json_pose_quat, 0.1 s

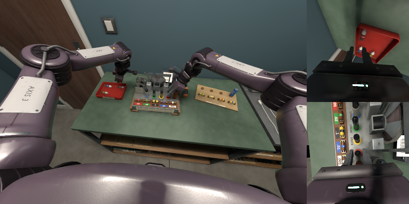R 592 -45 114, -1 47 -88, 100 1 0, 28. L 685 323 110, 31 43 -85, -94 0 -34, 26. Base. Camera 132 8 609, 60 7 -80, 11 -99 0
{"right": {"position": [0.592, -0.045, 0.114], "rotation": [0.172, -0.681, -0.691, -0.169], "gripper": 0.028}, "left": {"position": [0.685, 0.323, 0.110], "rotation": [0.276, -0.706, 0.652, 0.034], "gripper": 0.026}, "base": [0.000, 0.000, 0.000]}

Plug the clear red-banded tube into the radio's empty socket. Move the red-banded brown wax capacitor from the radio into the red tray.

{"right": {"position": [0.594, -0.048, 0.142], "rotation": [0.169, -0.684, -0.690, -0.167]}, "left": {"position": [0.670, 0.311, 0.111], "rotation": [0.251, -0.709, 0.658, 0.025]}}
